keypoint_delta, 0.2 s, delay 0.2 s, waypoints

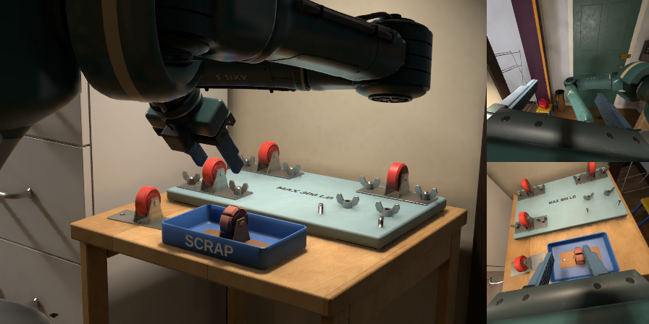R -35 265 1082, 38 74 55, 82 1 -57, 55. L -116 -72 1051, 87 7 -50, -50 26 -83, 110. Base. Camera 398, 0 24 97, 100 -1 0

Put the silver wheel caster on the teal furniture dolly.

R408470541505500499503500497 L500500500 B500500500
